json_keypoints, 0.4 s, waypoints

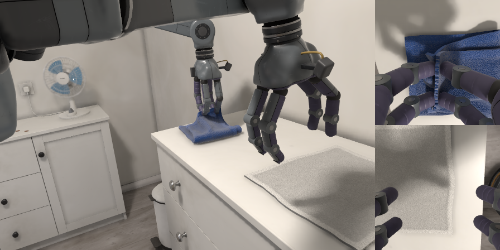R 669 212 1097, 12 11 -99, -73 -66 -16, 99, tips 22 -59 176, 22 59 176, -22 59 176, -22 -59 176. L 380 641 1022, 0 0 -100, 59 -81 0, 1, tips 22 11 174, 22 -10 174, -22 -9 173, -22 9 173. Camera 673 -338 1313, -34 88 -31, 94 33 -10
{"right": {"points": [654.8, 198.4, 1215.7, 712.7, 251.4, 1107.1, 625.5, 172.4, 1087.6], "thumb": [22.3, -59.4, 175.8], "index": [22.1, 59.0, 175.8], "middle": [-22.1, 59.1, 175.7], "ring": [-22.1, -59.2, 175.7]}, "left": {"points": [380.1, 641.0, 1142.0, 386.2, 632.5, 1022.0, 373.6, 649.7, 1022.0], "thumb": [22.1, 10.7, 174.3], "index": [22.1, -9.8, 174.3], "middle": [-22.1, -9.5, 173.4], "ring": [-22.1, 9.1, 173.2]}}

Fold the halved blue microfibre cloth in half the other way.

{"right": {"points": [654.7, 198.4, 1215.8, 712.8, 251.5, 1107.2, 625.3, 172.2, 1087.6], "thumb": [22.3, -59.2, 175.8], "index": [22.1, 59.3, 175.8], "middle": [-22.1, 59.4, 175.7], "ring": [-22.1, -59.5, 175.7]}, "left": {"points": [379.5, 655.0, 1132.0, 385.0, 646.8, 1012.0, 373.6, 663.2, 1012.0], "thumb": [21.8, -10.2, 163.2], "index": [22.1, 21.2, 156.8], "middle": [-22.1, 19.4, 157.2], "ring": [-22.1, -19.7, 157.0]}}
